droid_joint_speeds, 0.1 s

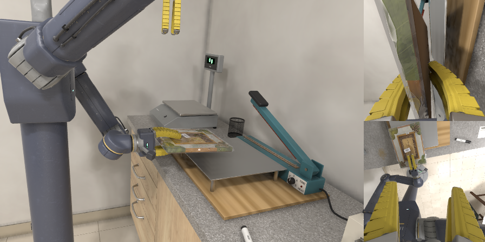R joints 132 48 -87 117 -98 134 -139, 381 -233 497, 0 0 -100, -25 -97 0, 110. L joints 31 -4 -87 109 -16 -127 -156, 466 -144 124, 100 4 0, 0 0 -100, 17. Camera 145 -1006 479, 34 89 -29, 94 -33 7

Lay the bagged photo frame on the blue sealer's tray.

[0.00, -0.01, 0.00, 0.00, 0.00, 0.00, 0.01, 0.00, 0.03, -0.25, -0.02, -0.53, -0.05, 0.18, 0.15, 0.97]
